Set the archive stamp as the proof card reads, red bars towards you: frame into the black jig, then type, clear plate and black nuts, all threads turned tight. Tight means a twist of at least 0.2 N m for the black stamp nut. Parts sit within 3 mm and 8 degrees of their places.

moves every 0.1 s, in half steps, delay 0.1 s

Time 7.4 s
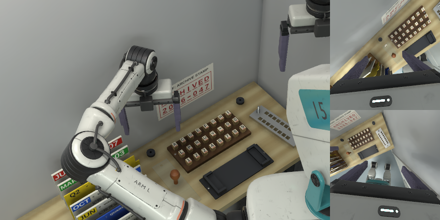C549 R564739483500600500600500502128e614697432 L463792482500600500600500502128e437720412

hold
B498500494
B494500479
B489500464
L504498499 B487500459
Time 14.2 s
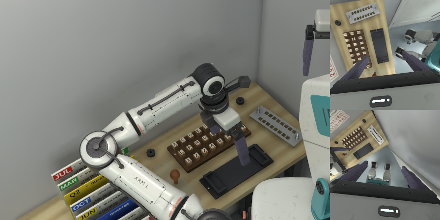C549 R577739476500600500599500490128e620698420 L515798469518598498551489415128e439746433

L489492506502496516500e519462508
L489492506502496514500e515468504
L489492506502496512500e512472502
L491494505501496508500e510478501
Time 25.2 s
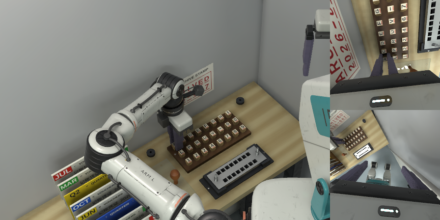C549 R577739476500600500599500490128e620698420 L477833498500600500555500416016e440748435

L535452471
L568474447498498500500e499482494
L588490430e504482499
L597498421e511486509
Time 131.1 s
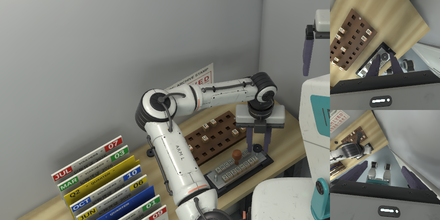C549 R577739476500600500599500490128e620698420 L536827486500600500599500490034e471740455

L500500500500386500500e506484497
L500500500500386500500
L500500500500386500500e508482497
L500500500498388500500
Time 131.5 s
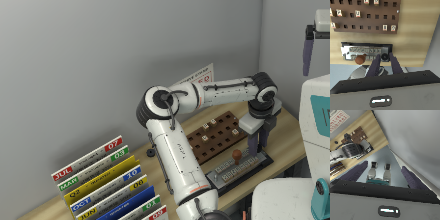C549 R577739476500600500599500490128e620698420 L536827486500600500564500577034e472737455

L500500500500406500500
L500500500500430500466
L500498500500462500500
L500500500500488500500
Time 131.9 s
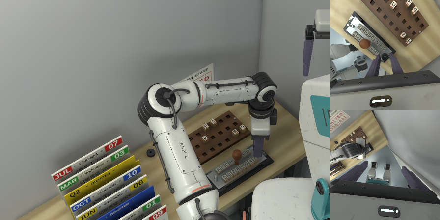C549 R577739476500600500599500490128e620698420 L536827486500600500509500600034e473735455

hold
hold
hold
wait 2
L500502500500548500500e498502500
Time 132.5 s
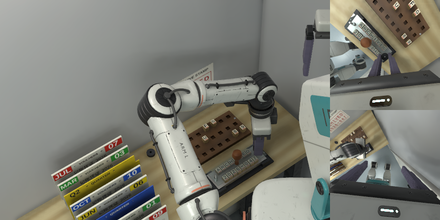C549 R577739476500600500599500490128e620698420 L536827486500600500504500600024e473735455

L500502500500596500500
L500502500500612500500e492516503
L500502500500614498500
L500502500500614498500e492514501
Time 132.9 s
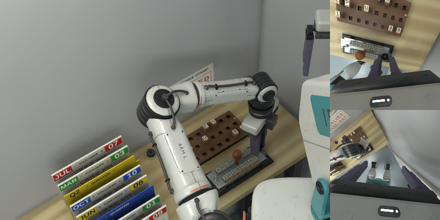C549 R577739476500600500599500490128e620698420 L536827486500600500566501576024e472736455

L500502500500614498500
L500502500500616498500
L500502502500616498500e496514502
L500502502500614498500
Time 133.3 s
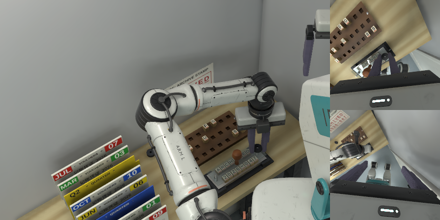C549 R577739476500600500599500490128e620698420 L536827486500600499600500498024e471740455

L500502502502614498500
L502502500500614498500e494512501
L502502500500614498500
L502502500500614500500
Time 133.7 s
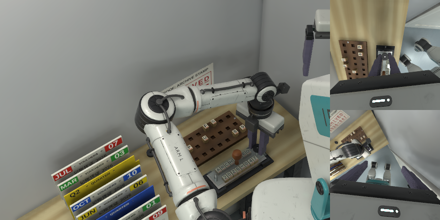C549 R577739476500600500599500490128e620698420 L536827486500600500563500422024e470743456

L502502500500614500500e496510501
L500502500500612498500
L500502500500614498500e498506500
L500502500500614500500
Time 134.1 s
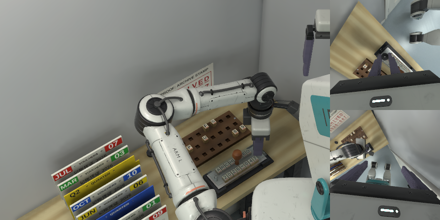C549 R577739476500600500599500490128e620698420 L536827486500600500482500402024e469745456

L500502500500614500500
L500502500500614500500
L500502500500614500500e498506500
L500502500500614500500
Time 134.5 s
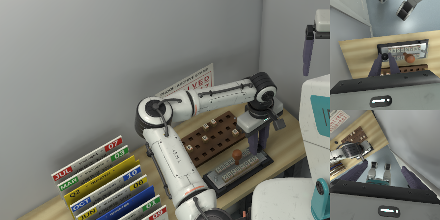C549 R577739476500600500599500490128e620698420 L536827486500600500413500451024e468748456

L500502500500614500500
L500502500500614500500e498506500
L500502500500610500500
L500502500500592500500
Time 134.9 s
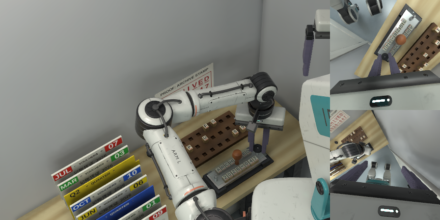C549 R577739476500600500599500490128e620698420 L537827486500600500406500534024e468749456

L500502500500570500510
L500502500500540500500
hold
hold
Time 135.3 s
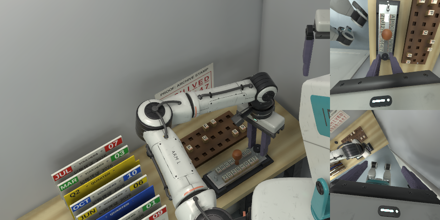C549 R577739476500600500599500490128e620698420 L537827486500600500429500570032e468751457

hold
hold
L498498500500454500500e496490497
L498498500500410500500
L500500500500396500500e500488498
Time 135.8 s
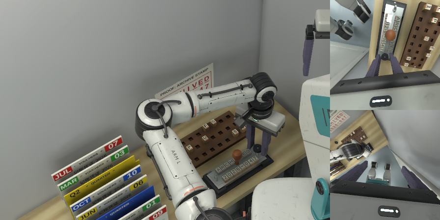C549 R577739476500600500599500490128e620698420 L536827486500600500420500560034e468750456

L500500500500394500500
L502500500500394500500
L500500500500394500500e502494500
L500500500500394500500
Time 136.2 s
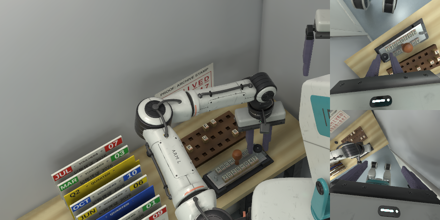C549 R577739476500600500599500490128e620698420 L536827486500600500401500484034e468748456

L500500500500394500500e504488499
L500500500500394500500
L500498500500394500500
L500500498498394500500e502492500
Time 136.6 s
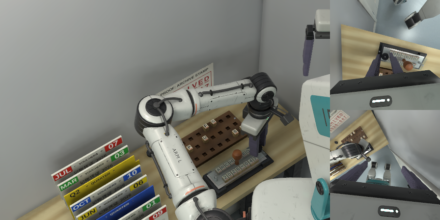C549 R577739476500600500599500490128e620698420 L536827486500600500444500417034e469746456

L500502500498394500500
L500500500500394500500e504490499
L500500500500394500500
L500500500500394500500e502488498
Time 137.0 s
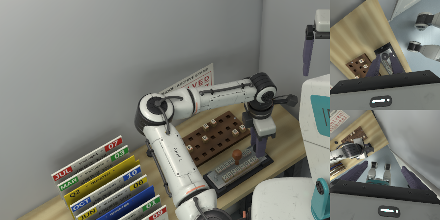C549 R577739476500600500599500490128e620697420 L536827486500600500531500405034e469744456

L500500500498394500500
L500500500498394500500
L500500500500394500500e504486498
L500500500500394500500
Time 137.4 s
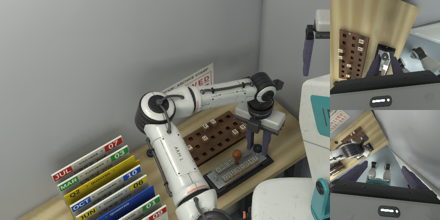C549 R577739476500600500599500490128e620698420 L536827486500600500585500448034e470743456

L500500500500394500500
L500500500500394500500e506486499
L500500500500398500500
L502500500500412500500
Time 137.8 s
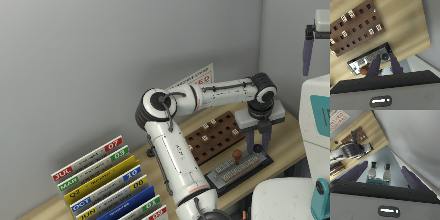C549 R577739476500600500599500490128e620698420 L536827486500600500596500526034e471740455

L500500500498432500466e504490498
L500500500500462500500
L500498500500486500500
hold
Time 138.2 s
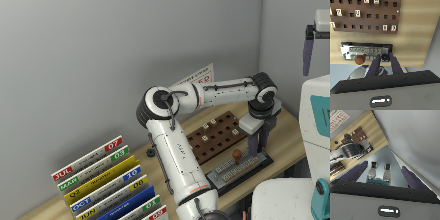C549 R577739476500600500599500490128e620698420 L536827486500600500571500570034e472737455

hold
L500500500
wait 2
L500500500500548500500
L500500500500594500500e492512501
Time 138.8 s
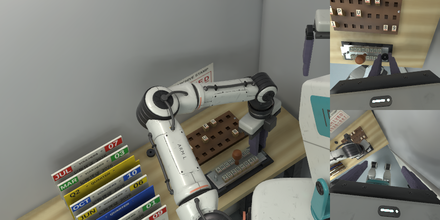C549 R577739476500600500599500490128e620698420 L536827486500600500574500568024e472737455

L500500500500608498500
L500500500500608498500e494512501
L500502500500608500500
L500502500502608500500
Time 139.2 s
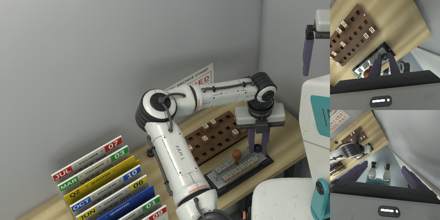C549 R577739476500600500599500490128e620698420 L536827486500600500600500492024e471740455

L500500500500610498500e494510501
L500500500500610500500
L500502500500608500500
L500500500500608500500e496510501
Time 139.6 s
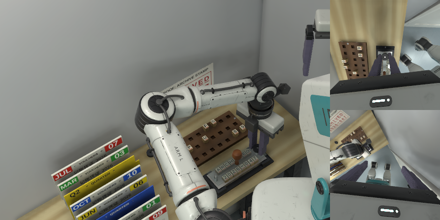C549 R577739476500600500599500490128e620697420 L536827486500600500561500421024e470743456

L500500500500608500500
L500502500500610500500e498508500
L500500500500610500500
L500500500500608500500
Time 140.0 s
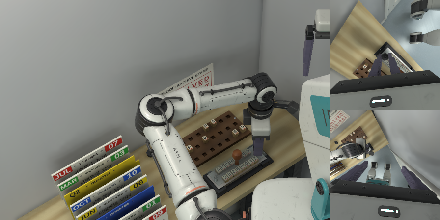C549 R577739476500600500599500490128e620698420 L536827486500600500493500400024e469745456

L500500500500608500500e498504500
L500500500500610500500
L500500500500610500500
L500500500500606500500e498506500
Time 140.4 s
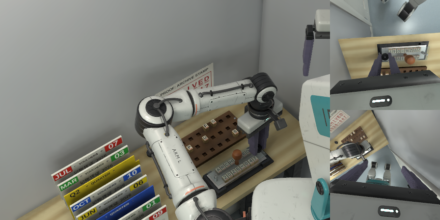C549 R577739476500600500599500490128e620698420 L536827486500600500415500447024e469747456

L500500500500596500500
L500500500500582500500
L500500500500564498500
L500500500500548498500
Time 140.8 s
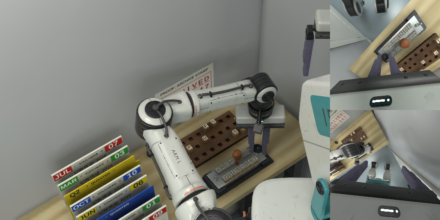C549 R577739476500600500599500490128e620698420 L536827486500600500400500506024e468749456

L500500500500534500500e498496498
L500502500500524500500
hold
L500500502500506500500
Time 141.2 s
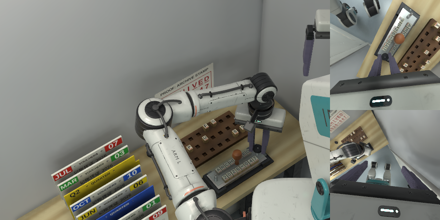C549 R577739476500600500599500490128e620698420 L536827486500600500406500533024e468749456

hold
hold
L498500502500502500514
hold
hold
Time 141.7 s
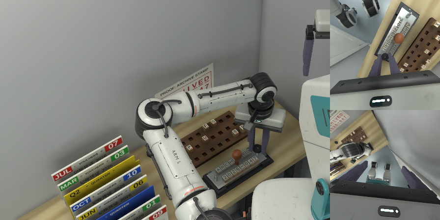C549 R577739476500600500599500490128e620698420 L536827486500600500406500534024e468749456

L500502500
hold
hold
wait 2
L500478500
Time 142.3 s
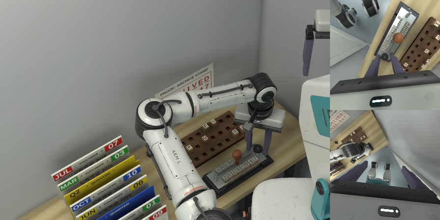C549 R577739476500600500599500490128e620698420 L536827486500600500406500534038e468749456

L496460501500498500500
L474466503502484500500
L454480504502464500500
L442490505500440500500e458490475
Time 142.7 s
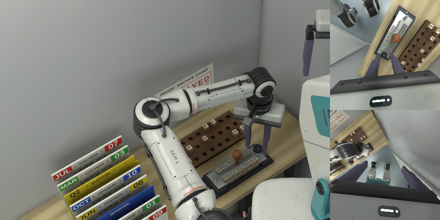C549 R577739476500600500599500490128e620698420 L534821486500600500404500529038e466747455

L440496506500418500500e458490473
L440500504502408502500e460492473
L438502504502406502500
L438502506502406500500
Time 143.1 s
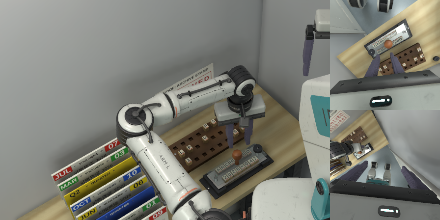C549 R577739476500600500599500490128e620698420 L521820488500600502404500473038e456745449

L440502506502404500500
L440504506504404499500e466500470
L438504506504406499500e468498470
L440504506504406498500e468500468
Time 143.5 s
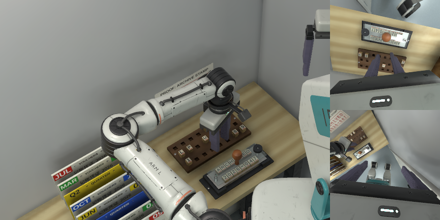C549 R577739476500600500599500490128e620698420 L508821489499600503447502415038e448746442

L440504506504404498500
L440502506504404498500
L438502506504404498500
L440504506504406498500
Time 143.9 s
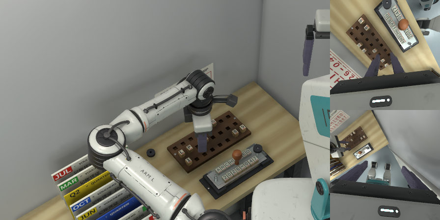C549 R577739476500600500599500490128e620698420 L494821490498600505517505402038e441747435

L440504504503406496500e478502471
L438504506505404495500
L438502506505404495500
L440504506505406495500
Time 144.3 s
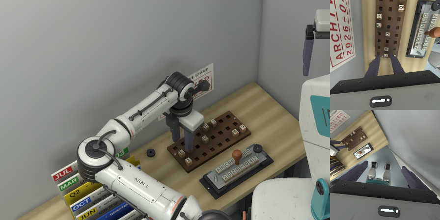C549 R577739476500600500599500490128e620698420 L480822492497600507579507439038e435749429

L440506506505406495500
L440510506505406493500e485506474
L442514505505410493500e487506477
L446520507505428495500e489508481
